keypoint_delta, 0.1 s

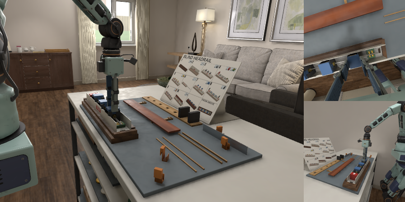R -145 263 829, -1 100 0, 47 0 -88, 39. Base. Camera 371, 1 28 96, 100 -2 0

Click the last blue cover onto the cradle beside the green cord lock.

R501499500504500491495500508 B500500500
